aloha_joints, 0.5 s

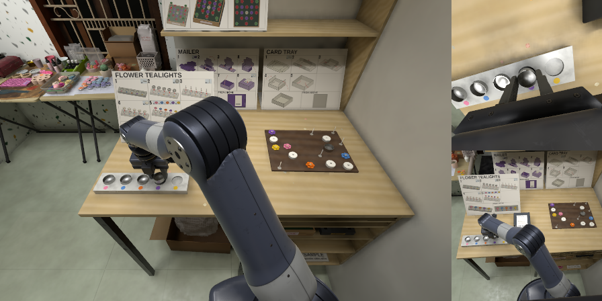R joints -39 45 68 -5 62 48, 497 337 52, 11 -1 -99, -11 -99 0, 38. Torso joints 424. Base. Head -6 45. Camera 22 146 632, 70 -7 -71, -10 -99 0
[-0.687, 0.789, 1.192, -0.089, 1.085, 0.832, 0.35, 0.424, 0.000, 0.000, 0.000, -0.104, 0.787]

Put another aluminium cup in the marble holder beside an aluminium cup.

[-0.688, 0.806, 1.206, -0.091, 1.055, 0.835, 0.42, 0.424, 0.000, 0.000, 0.000, -0.104, 0.787]
